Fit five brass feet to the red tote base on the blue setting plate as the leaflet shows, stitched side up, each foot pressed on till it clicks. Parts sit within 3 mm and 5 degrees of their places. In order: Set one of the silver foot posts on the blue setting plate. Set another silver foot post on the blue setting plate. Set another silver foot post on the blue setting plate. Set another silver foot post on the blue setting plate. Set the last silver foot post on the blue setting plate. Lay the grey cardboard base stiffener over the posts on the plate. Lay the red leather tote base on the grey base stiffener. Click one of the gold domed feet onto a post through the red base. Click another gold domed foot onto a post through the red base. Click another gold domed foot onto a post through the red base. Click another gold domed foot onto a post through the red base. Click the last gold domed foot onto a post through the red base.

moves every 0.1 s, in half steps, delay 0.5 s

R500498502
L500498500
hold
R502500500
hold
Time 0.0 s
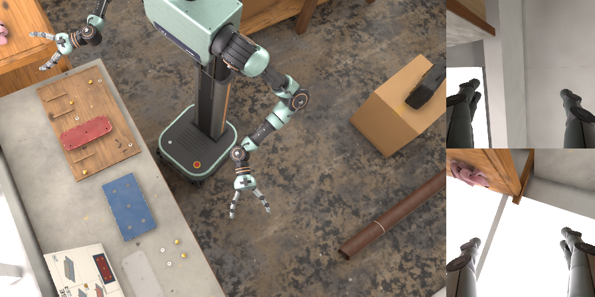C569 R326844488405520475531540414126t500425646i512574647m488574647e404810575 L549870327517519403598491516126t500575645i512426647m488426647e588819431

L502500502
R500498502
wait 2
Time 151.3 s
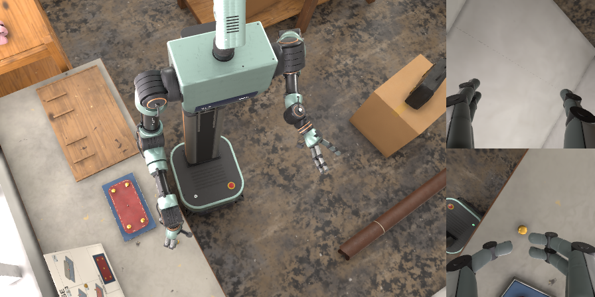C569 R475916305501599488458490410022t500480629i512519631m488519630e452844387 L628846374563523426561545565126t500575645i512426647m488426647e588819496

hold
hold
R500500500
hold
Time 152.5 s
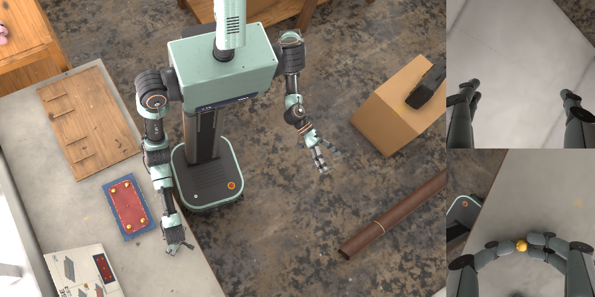C569 R476923303500600500455500411013t500485630i512515631m488515631e456842377 L628846374563523426561545565126t500575645i512426647m488426647e588820496

Rt500505498i500498499m500496499
Rt500507497i500497498m500494498
Rt500505497i500497498m500495498
Rt500505497m500494497
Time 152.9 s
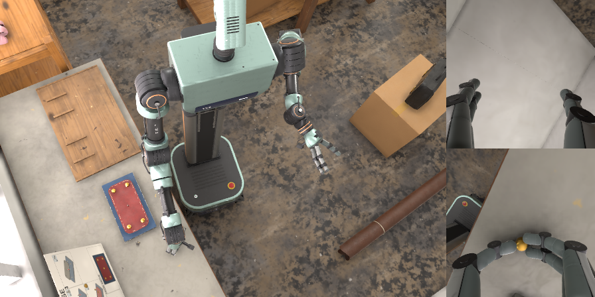C569 R476923303500600500455500411011t500484630i512510631m488514630e456842377 L628846374563523426561545565126t500575645i512426647m488426647e588820496

Rt500506497i500497499m500493497
Ri500498499
Rm500492497
Ri500498499
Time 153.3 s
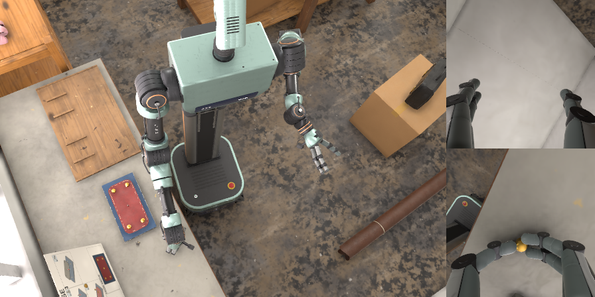C569 R476923303500600500455500411008t500486629i512508630m488514631e456842377 L628846374563523426561545565126t500575645i512426647m488426647e588820496

hold
hold
R498484502
R498468502498500500500
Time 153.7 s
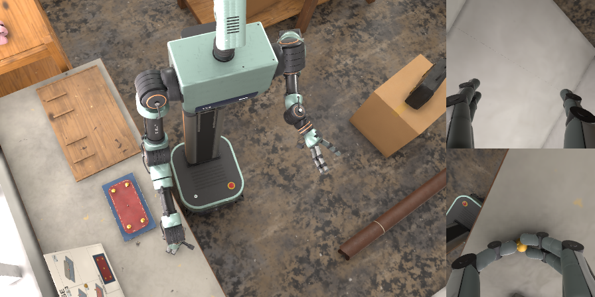C569 R476923303500600500455500411008t500486629i512508629m488514631e456842377 L628846374563523426561545565126t500575645i512426647m488426647e588820496

R495444505492500499500
R486430512486500498500
R463424527477500497500i500499500m500492495
R441432542473500498500t500507496i500498499m500491494
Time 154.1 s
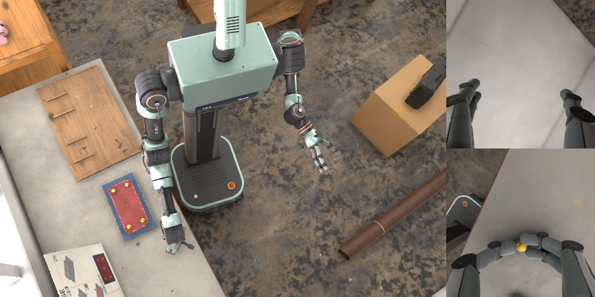C569 R476923303500600500455500411008t500486630i512508629m488514631e456842377 L628846374563523426561545565126t500575645i512426647m488426647e588820496

R423450555472500502500i500497499m500490494
R412470563474500504500t500509495m500489494
R410488563483502506500
R412496561493502507500i500496499m500488493
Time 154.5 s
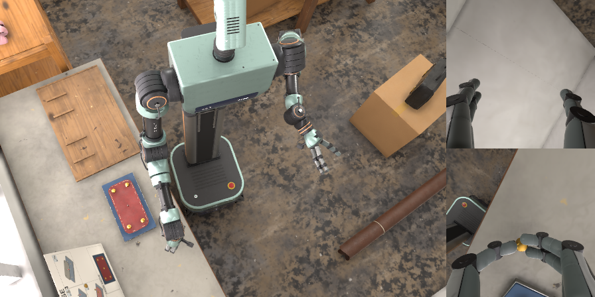C569 R474911305501600493455494411008t500486630i512508629m488514632e448844387 L628846374563523426561545565126t500575645i512426647m488426647e588819496

R410498561505500507500t500507496i500499500m500490494
R410500561517500506500
R409502557525500503500
R409508557528502498500
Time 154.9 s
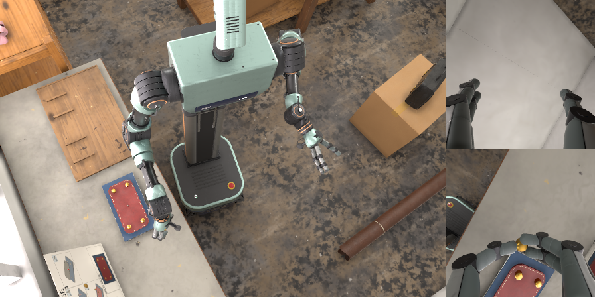C569 R458902316500597474455477414007t500486630i512507629m488514631e426839405 L628846374563523426561545565126t500575645i512426647m488426647e588819496

R415516554525500494500
R424522549521500493500i500498500m500489494
R443524538515500494500t500508496
R463522525510500497500
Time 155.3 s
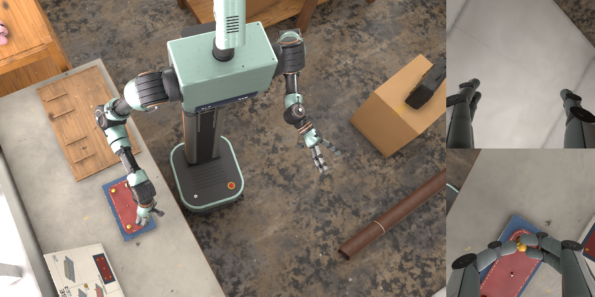C569 R437902330495598482456482412007t500486630i512507630m488514631e403824407 L628846374563523426561545565126t500575645i512426647m488426647e588819496

R482514513506500499500t500508495m500489493
R495504505
hold
Rm500488493
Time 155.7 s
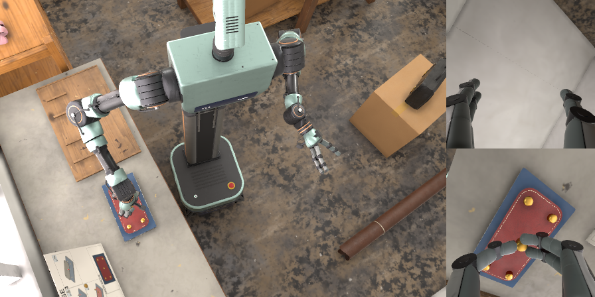C569 R422906339499600496455496411007t500486630i512507630m488514631e391809403 L627846374563523426561545565126t500575645i512426647m488426647e588819496

Rm500488492
Rt500509494i500497499
R504508501
R508524501498500500500
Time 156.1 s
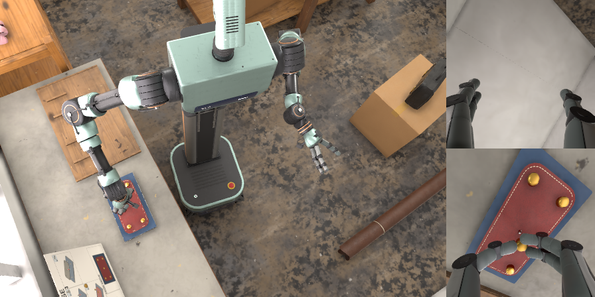C569 R419909342500600500455500411007t500486630i512507630m488514631e391809403 L627846374563523426561545565126t500575645i512426647m488426647e588819496

R508532501496500501500m500487492
R506530501
R504522501
R502518500
R502512500
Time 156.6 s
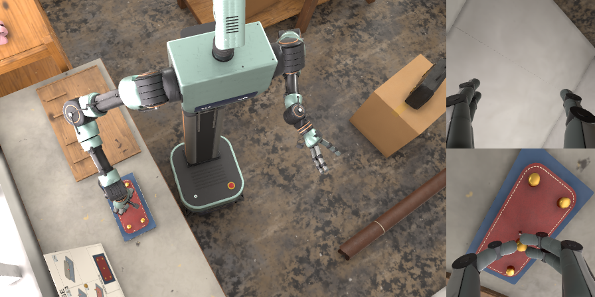C569 R420911342500600500455500411007t500486630i512507630m488514631e393812404 L627846374563523426561545565126t500575645i512426647m488426647e588820496

hold
R500500500
Ri500498500m500487491
hold
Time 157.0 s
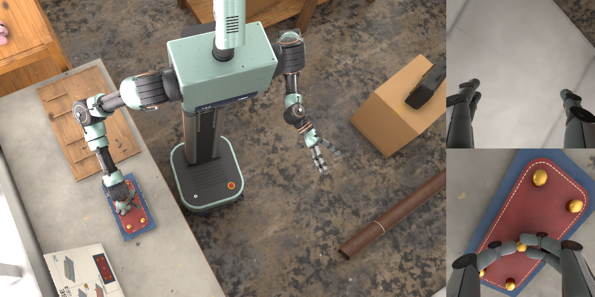C569 R421916342499600498455498411007t500486630i512507630m488514631e397818407 L627846374563523426561545565126t500575645i512426647m488426647e588820496

R500504500
R500510502
R500514502
R500518500
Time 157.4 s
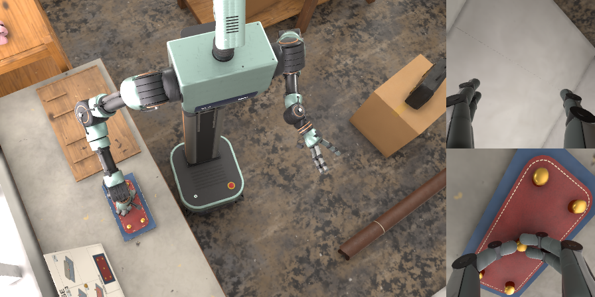C569 R421917342499600498455498411007t500486630i512507630m488514631e398818407 L627846374563523426561545565126t500575645i512426647m488426647e588819496

R500522500
R500522500i500496497m500490497
hold
R498518500
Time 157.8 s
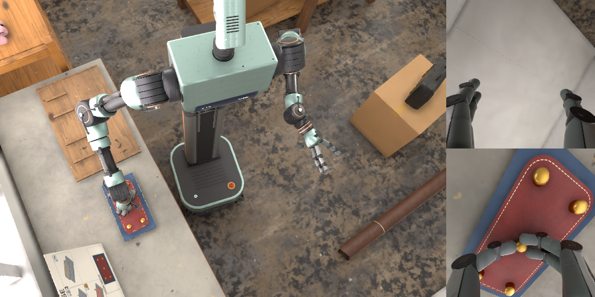C569 R421918342499600498455498411007t500486629i512507630m488515630e399819407 L628846375563523426561545565126t500575645i512426647m488426647e588819496

R498510500
R498500500
R498492500
R498486500500500500500
